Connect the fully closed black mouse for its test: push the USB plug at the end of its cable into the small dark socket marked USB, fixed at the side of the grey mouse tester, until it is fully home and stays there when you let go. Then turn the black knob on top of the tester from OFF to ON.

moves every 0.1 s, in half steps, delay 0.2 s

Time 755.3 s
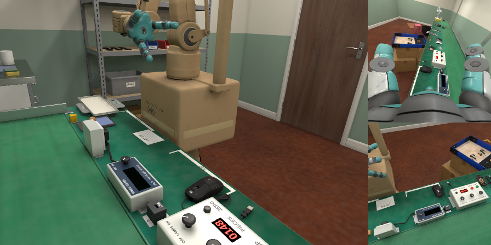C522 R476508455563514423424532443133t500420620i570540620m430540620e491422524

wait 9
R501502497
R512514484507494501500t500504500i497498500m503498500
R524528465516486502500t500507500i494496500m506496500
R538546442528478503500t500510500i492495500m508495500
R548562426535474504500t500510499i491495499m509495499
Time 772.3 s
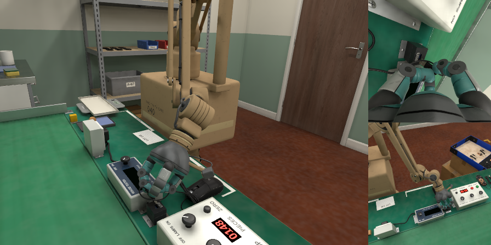C522 R485591367455570445431433471004t500497603i515509614m485509614e506473448

R501502497
hold
R498502501
R498502501
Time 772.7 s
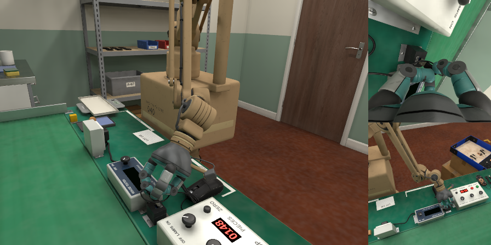C522 R486592366456570445431434471004t500498603i515509614m485509614e507474447

R498502501
R496500502
R496500502
R496500500
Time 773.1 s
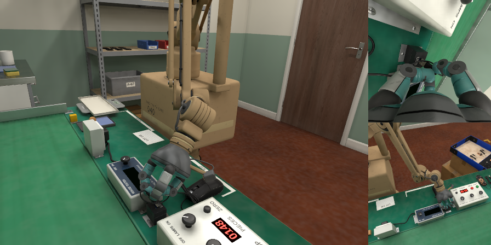C522 R486592366456570445431434471004t500498603i515509614m485509614e507474447

R496502500
R498502501499500503500t500500499
R501502502498502510500
R503502503498502514500
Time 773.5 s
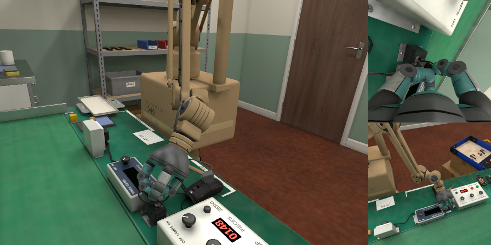C522 R485593366456570445431434471004t500498603i515509614m485509614e506474447

R505502502497504519500i486492487
R507500501496504521500
R507502501497504523500
R507502501499502518500
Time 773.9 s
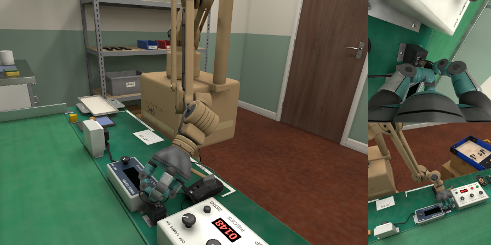C522 R486593366449565444437427473004t500498603i515509614m485508614e509477446

R504500500500502511500i486492486
R500500500
hold
hold
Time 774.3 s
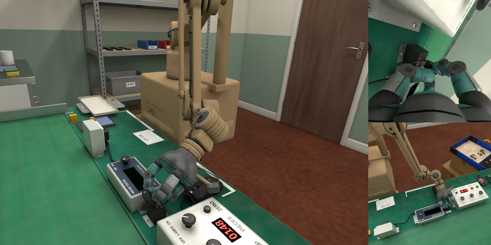C522 R487593366440557445446419475004t500498603i515509614m485508614e513482445

hold
R503500501509500500500
R507498501518500501500
R510498502523498497500
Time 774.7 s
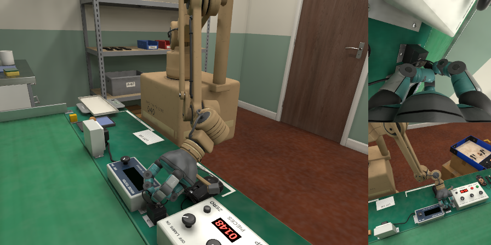C522 R487593366439557445446419475004t500498603i515509614m485508614e513482445

R507498501525498491500m513492487
R505498502525498487500t500501500
R506498499524500485500
R504500500516500491500
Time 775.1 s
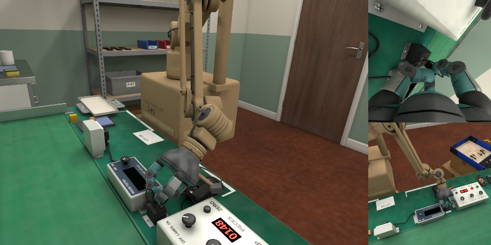C522 R488593366441566453445425463003t500498603i515508614m486508613e513479446

R501504502i487493487m512493488
R501508502502500499500t500498502i491495491m509495492
R500510500t500497503i493496494m506497495
R500510500t500497503
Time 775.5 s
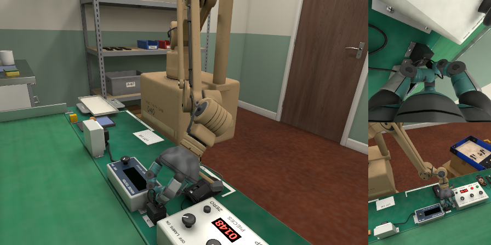C522 R489593366446574461441433455002t500498603i515508614m486508613e511476447

R500512500
R500512500t500501499i490494491m509495492
R499512498i488493489m511494490
Rt500502498
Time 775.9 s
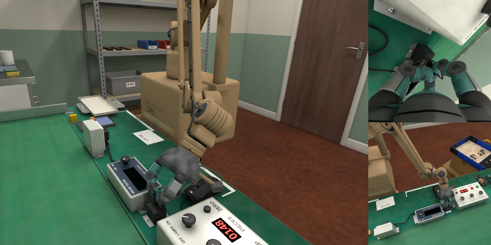C522 R489594366446574461441433455005t500495606i515509614m486508613e511477446

hold
hold
R500508500
R500510500
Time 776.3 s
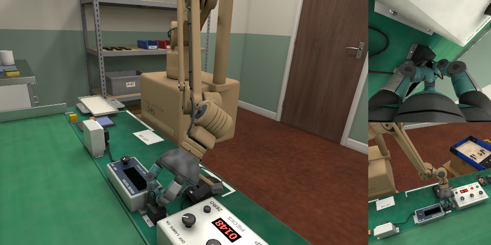C522 R489595366446574461441433455004t500497604i515509614m486508613e511477446

hold
R497510499
hold
hold
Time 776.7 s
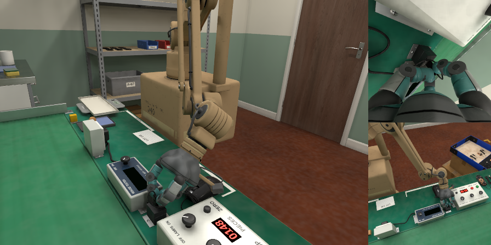C522 R489595367446574461441433455004t500497604i515509614m486508613e511478446

hold
R500504500
R500500500
R498498501
R498496501
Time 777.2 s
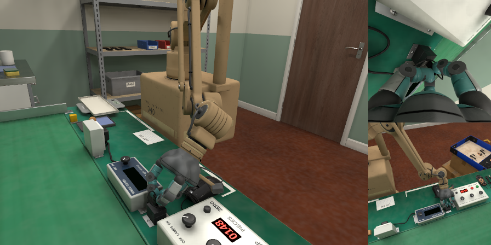C522 R489595367446574461441433455004t500497604i515509614m486508613e511477446

R498498501
R498500501t500498502i493496494m506497495
hold
R500502500
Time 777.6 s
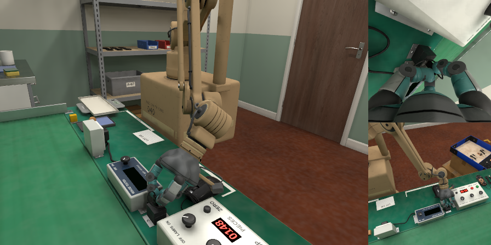C522 R489595366446575461440434455003t500497604i515509614m486508613e511477446

Rt500501499i490494491m509495492
Rt500502497i489493489m510494490
Rt500502498
R498502501t500495501i494497492m505497492
Rt500483505i505503497m495503496
Rt500476505i511506496m487507498
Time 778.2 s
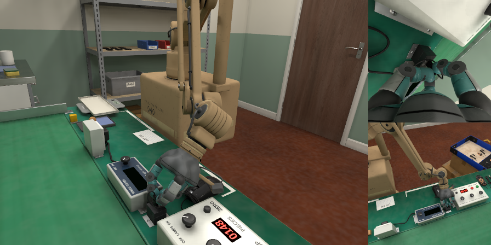C522 R489595366446575461440433455004t500496604i515509614m486508613e511477446

R501498502t500482503i512507497m486508500
Rt500487501m490506499
Ri505503500m495503499
Ri502501500
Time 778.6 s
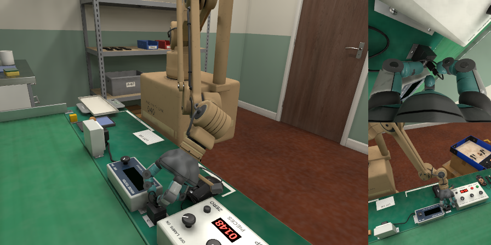C522 R489595367446575461440434455033t500475609i524514610m476514611e511477446

hold
R503492503
R507482506
R510470509
R512458512501500497500
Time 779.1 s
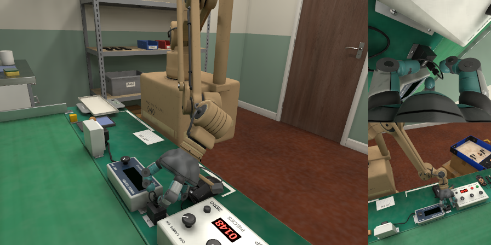C522 R489594367446575461440434455041t500470609i527516609m473516610e511477446

R504444524505500491500
R494438540509502485500
R477448552515502478500
R465468555518502472500
